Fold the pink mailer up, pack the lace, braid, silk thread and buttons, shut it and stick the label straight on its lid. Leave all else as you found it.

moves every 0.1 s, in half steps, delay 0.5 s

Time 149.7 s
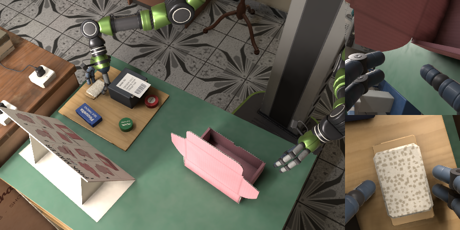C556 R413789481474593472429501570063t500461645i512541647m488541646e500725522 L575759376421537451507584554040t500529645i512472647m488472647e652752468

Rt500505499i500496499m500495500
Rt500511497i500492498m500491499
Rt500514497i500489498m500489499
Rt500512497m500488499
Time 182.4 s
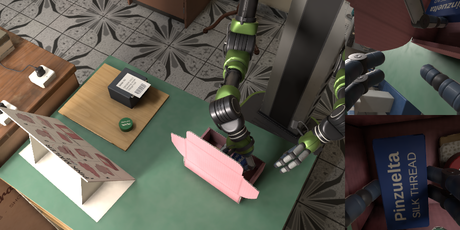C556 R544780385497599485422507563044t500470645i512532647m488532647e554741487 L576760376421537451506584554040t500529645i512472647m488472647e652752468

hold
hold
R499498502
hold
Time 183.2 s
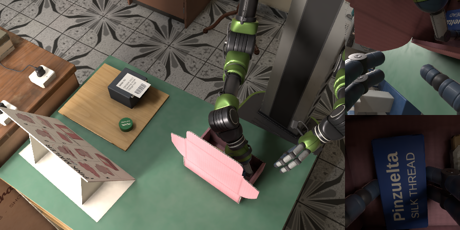C556 R544791385496599485422507563044t500469645i512531646m488531646e554741488 L576760376421537451506584554040t500529645i512472647m488472647e652752468

Rt500499500i500501500m500501500
Rt500498500i500503500m500503500
Rt500497500i500504500m500504500
Rt500493500i500506500m500507500
R501500503t500492499i500506500m500509500
Rt500495500m500509501
Rm500508501
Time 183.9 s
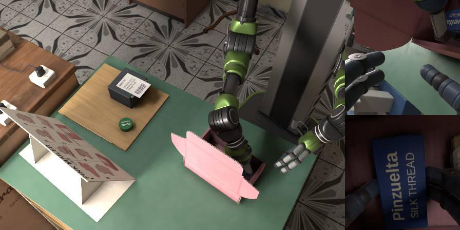C556 R544791385496599485422507563047t500467646i512532646m488532646e554741488 L576760376421537451506584554040t500529645i512472647m488472647e652752468

Rm500507501
Rm500507501
hold
R499494502m500506501
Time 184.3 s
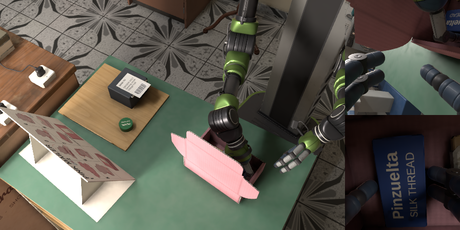C556 R544791385497599485422507563059t500461646i512537646m488537646e554741488 L576760376421537451506584554040t500529645i512472647m488472647e652752468

R498476504
R498446504
R501410503m500499500
R494386508m500496500
R474380523m500494500
R448398542499502502500
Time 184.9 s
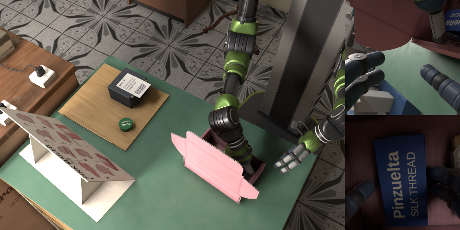C556 R544791385496599485422507563064t500459646i512539646m488542647e554741488 L576760376421537451506584554040t500529645i512472647m488472647e652752468

R421430563498502504500
R406462578
R395484586500500504500
R392492589500500504500
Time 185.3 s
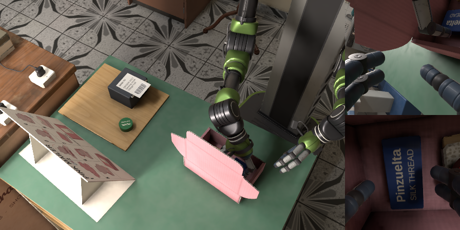C556 R544780385497599485422507563066t500459646i512539646m488544647e554741487 L576760376421537451506584554040t500529645i512472647m488472647e652752468

R389496590499500506500
R389496590498502505500
R390496588498502505500
R390498588
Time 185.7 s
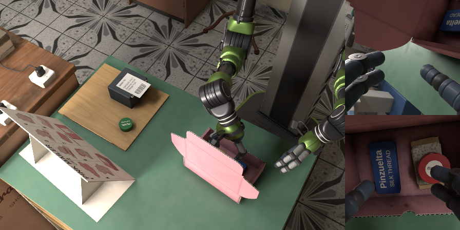C556 R534767393495599484423507563064t500459646i512539646m488540647e551742490 L576760376421537451506584554040t500529645i512472647m488472647e652752468

R388496583499502506500
R382498576
R376498565499502506500
R372498556499500506500
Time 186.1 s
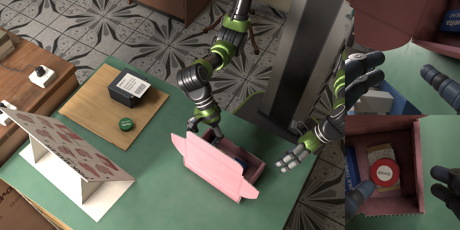C556 R516766407492598483423505563063t500459646i512539646m488540647e546744497 L576760376421537451506584554040t500529645i512472647m488472647e652752468

R368498550498500505500
R368498546497502507500
R366498545
R366498545499502508500
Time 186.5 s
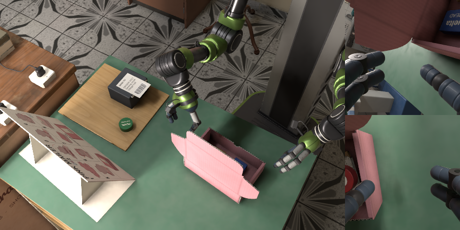C556 R498765421490598482423504564063t500459646i512539646m488540647e541745503 L576759376421537451506584554040t500529645i512472647m488472647e652752468

R366500545
R378516542499500508500
R404548533498502505500
R435568523
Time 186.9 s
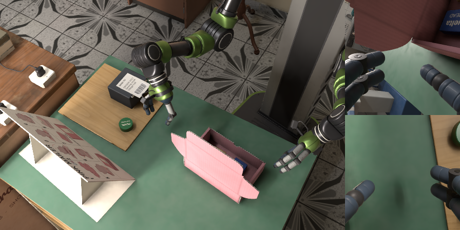C556 R477765429487597480423503564063t500459646i512539646m488540647e532742503 L575760376421537451506584554040t500529645i512472647m488472647e652752468

R466556513
hold
hold
hold
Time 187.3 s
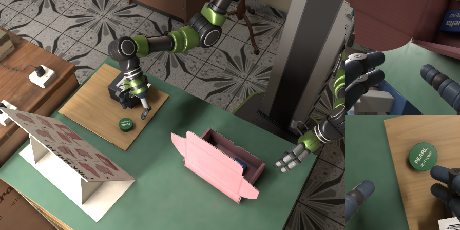C556 R455766435484597480424501564063t500459646i512539646m488540647e520736503 L575759376421537451507584554040t500529645i512472647m488472647e652752468

hold
hold
hold
hold
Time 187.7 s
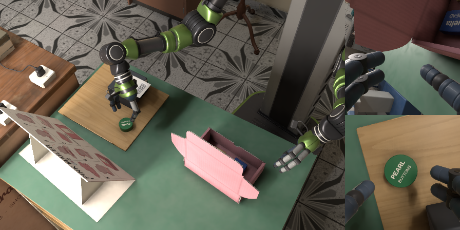C556 R447775438483596479424501565063t500459646i512539646m488540647e517734504 L575759376421537451507584554040t500529645i512472647m488472647e652752468

R503498499
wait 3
R503522497t500497500i500503501m500502500
R506544492t500494500i500507501m500506500
R507562490i500506500m500506499
R504562491
R502556495
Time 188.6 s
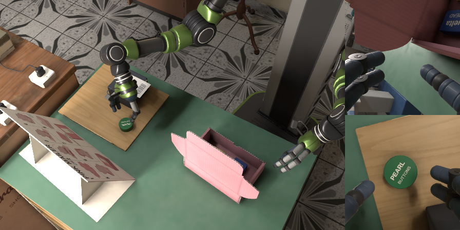C556 R447775438482596479424500565063t500459646i512539646m488540647e517734504 L575759376421537451507584554040t500529645i512472647m488472647e652752468

R503548499
R503534499
R502518501
hold
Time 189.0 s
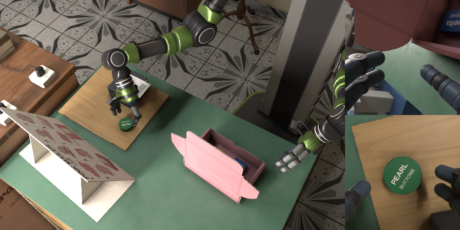C556 R447782437482596479424500565074t500454646i512545647m488545647e517734504 L575759376421537451507584554040t500529645i512472647m488472647e652752468

hold
hold
hold
Rt500504500i500496500m500495501
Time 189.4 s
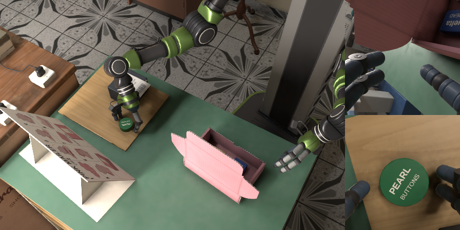C556 R447790436482596479424500565075t500453646i512546646m488546646e518734504 L575759376421537451507584554040t500529645i512472647m488472647e652752468

Rt500505500i500495500
Ri500495500m500495500
Rt500505500i500495500m500495500
Rt500505500i500495500
Rt500505500i500495500m500495500
Rt500505500i500495500
Rt500505500i500495500m500495500
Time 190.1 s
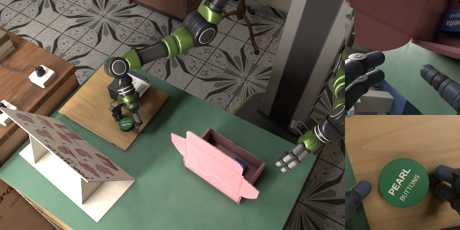C556 R447790436482596479424500565071t500456646i512543646m488545647e518734503 L575759376421537451506584554040t500529645i512472647m488472647e652752468

Rt500505500i500495500m500495500
Rt500505500i500495500
Rt500501500i500499500m500495500
Ri500501500m500495500
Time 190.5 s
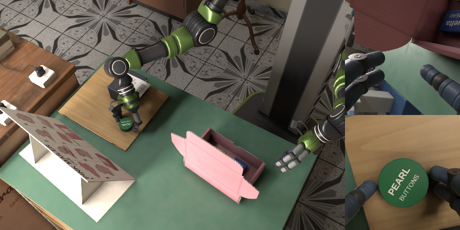C556 R447790436482596479424500565062t500462646i512537646m488544647e518734503 L575759376421537451507584554040t500529645i512472647m488472647e652752468

Rm500495500
Rm500499500
Rt500506499i500495499m500496500
Rt500511498i500491499m500492500
Rt500514496i500488498m500489499
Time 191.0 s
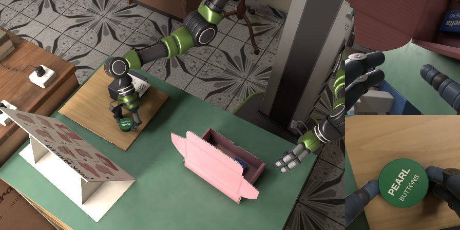C556 R447790436482596479424500565054t500466646i512534647m488542646e518734503 L575759376421537451506584554040t500529645i512472647m488472647e652752468

Rm500489499
Rt500512497i500484497m500491499
Ri500482497m500496500
R502492501
R502456501
R504414500
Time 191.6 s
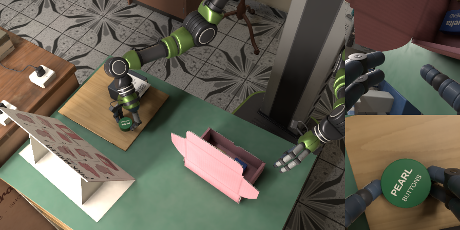C556 R447790436482596479424500565047t500471645i512535647m488535646e518734503 L575759376421537451507584554040t500529645i512472647m488472647e652752468

R514382498
R532376492
R564400485
R597432476499498497500
R619464470
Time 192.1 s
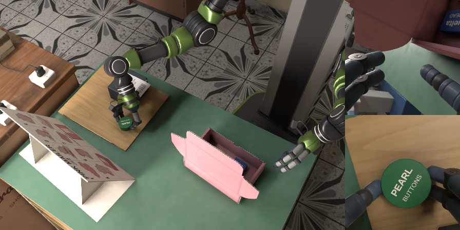C556 R447787436482596479424500565046t500471645i512535647m488534646e518735504 L575760376421537451507584554040t500529645i512472647m488472647e652752468

R631482467
R634490466499498497500
R636492465
R635494464497498497500
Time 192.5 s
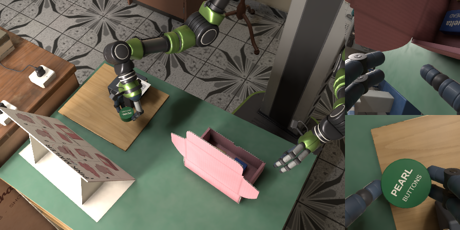C556 R453769434482596479424500565046t500471645i512535647m488534646e519735503 L575759376421537451506584554040t500529645i512472647m488472647e652752468

R634494460
R631496454
R627498443496498498500
R622500434497498497500
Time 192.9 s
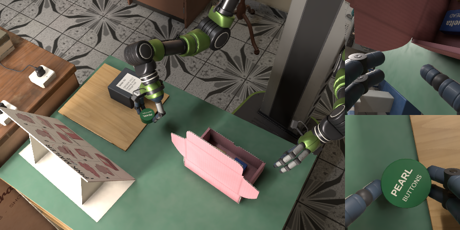C556 R473766429483596478423501564046t500471645i512535647m488534646e530741504 L576759376421537451506584554040t500529645i512472647m488472647e652752468

R617502426
R613502419
R612502417
R612502417496498498500
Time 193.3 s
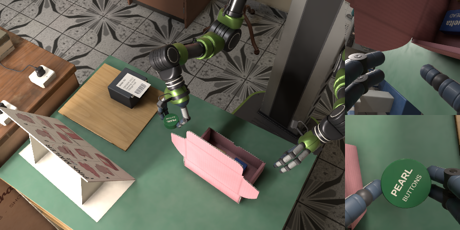C556 R494766422484596477423502564046t500471645i512535647m488534646e541746505 L576759376421537451506584554040t500529645i512472647m488472647e652752468

R612502417
R612502417
R610504418497498497500
R602520425
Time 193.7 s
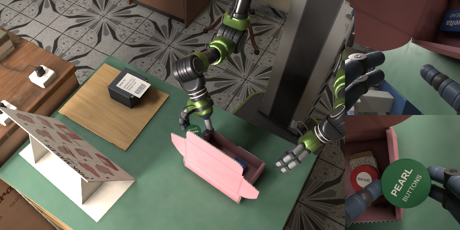C556 R513766410486596477423504563046t500471645i512535647m488534646e548747503 L576760376421537451506584554040t500529645i512472647m488472647e652752468

R589532435
R561530457
R532518477
hold
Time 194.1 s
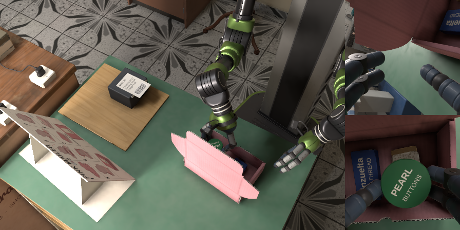C556 R530767396486596476422505563046t500471645i512535647m488534646e552745497 L576760376421537451506584554040t500529645i512472647m488472647e652752468

hold
R501498503498500499500
hold
R501514503
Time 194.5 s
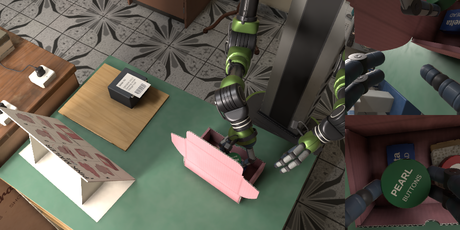C556 R544771386488596475422506562046t500471645i512535647m488534646e556743491 L576760376421537451506584554040t500529645i512472647m488472647e652752468

R499540502
R499560502
R499564502
R501556503
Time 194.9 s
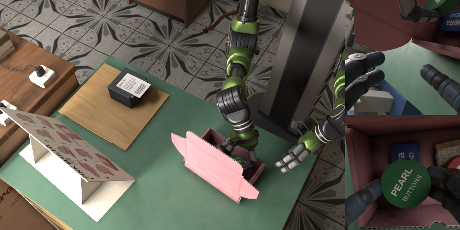C556 R544772385488596475422507562046t500471645i512535647m488534646e556743491 L576760376421537451506584554040t500529645i512472647m488472647e652752468

R501546503
R501534503
hold
hold
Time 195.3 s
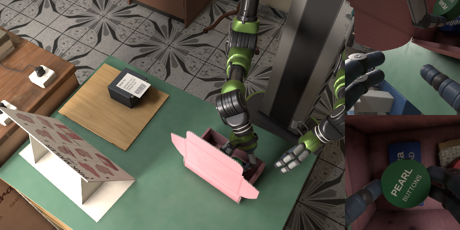C556 R544778385488596475422507562046t500471645i512535647m488534646e557744492 L576760376421537451506584554040t500529645i512472647m488472647e652752468

hold
hold
Rt500506499i500491498m500498499
Rt500501500i500500501m500500501
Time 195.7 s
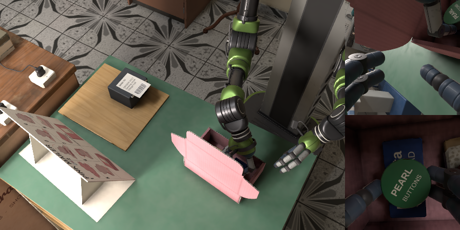C556 R544785385488596475422507562046t500471645i512535647m488534646e557744494 L576760376421537451506584554040t500529645i512472647m488472647e652752468

Rt500499500i500502500m500502500
Rt500498500i500503500m500503500
Rt500496500i500503500m500504500
R501498503t500489500i500507500m500508500
Rt500489500i500505499m500506500
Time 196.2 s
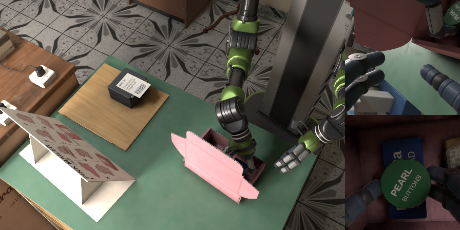C556 R544786385488596475422507562047t500470645i512535647m488534646e557744494 L576760376421537451506584554040t500529645i512472647m488472647e652752468

Ri500502499m500503500
hold
hold
hold
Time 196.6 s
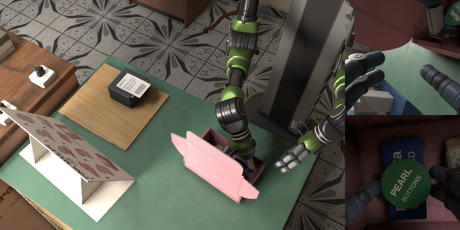C556 R544786385488596475422507562054t500467645i512538647m488538646e557745494 L576760376421537451506584554040t500529645i512472647m488472647e652752468

hold
R499488502
R499466502
R494440508499500502500
R482416520498500504500
R461420542497502507500
